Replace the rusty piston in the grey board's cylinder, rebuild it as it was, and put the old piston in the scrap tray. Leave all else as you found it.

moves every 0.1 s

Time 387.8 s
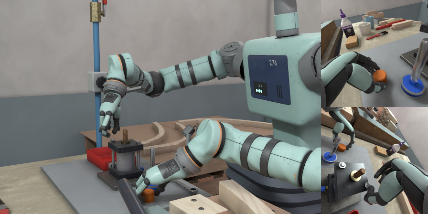C509 R465554483500600500467500406013t514522590i514558592m505537562e492527574 L491578447471582549586500551029t513483605i520440606m505443605e583547391

Lt500509499i500490499m500488500
Lt500506500
hold
hold
hold
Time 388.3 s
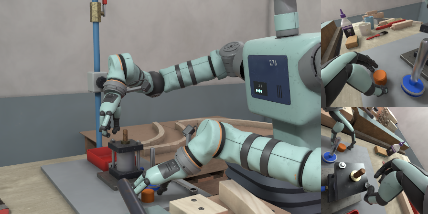C509 R465554483500600500467500406013t514522590i514558592m505537562e492527574 L491578447471582549586500551047t512491605i520431605m506432605e583547391

L502496499
L504490496
L506484493
L508478491e504481488
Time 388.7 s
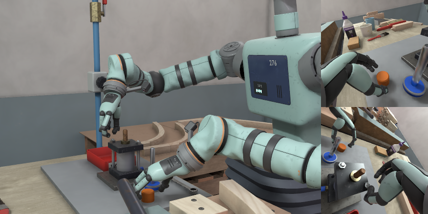C509 R465554483500600500467500406013t514522590i514558592m505537562e492527574 L492575445471582549586500551047t512491605i520431605m506431605e584544389

L510470494500504500500t500501500i500498500m500498500
L511462500500510500500
R501501501 L510457506500515500500t500503500i500497500m500496500
R501504501 L510455509500516500500
